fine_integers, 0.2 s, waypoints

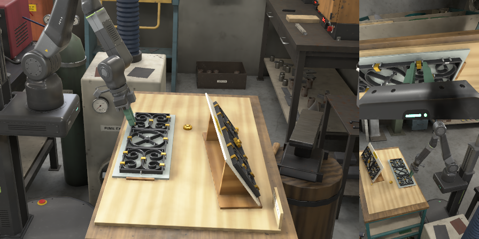R 433 -134 46, 33 0 -94, -1 100 0, 17. Base. Camera 664 -1749 858, -3 90 -44, 100 4 3
43276,-13393,4639,-129,28056,7,1719,0,0,0

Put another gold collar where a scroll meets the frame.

43238,-13372,4689,-134,28072,-6,1719,1,12,0
